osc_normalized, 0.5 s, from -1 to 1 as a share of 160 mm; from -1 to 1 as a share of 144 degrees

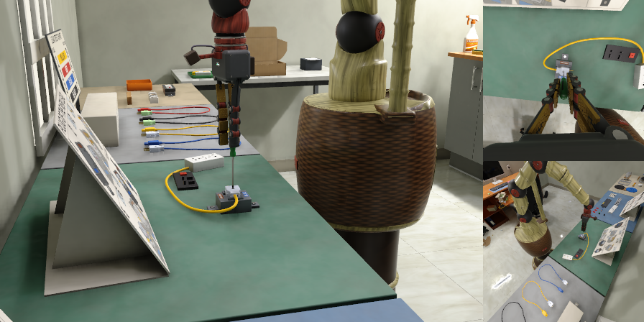R 387 420 160, 0 1 -100, 37 -93 -1, 15. Base. Camera 377 1470 419, -1 -96 -29, -100 1 -1

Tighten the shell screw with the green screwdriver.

[-0.001, -0.014, -0.010, 0.001, 0.002, -0.413, 0.90, 0.000, 0.000, 0.000]
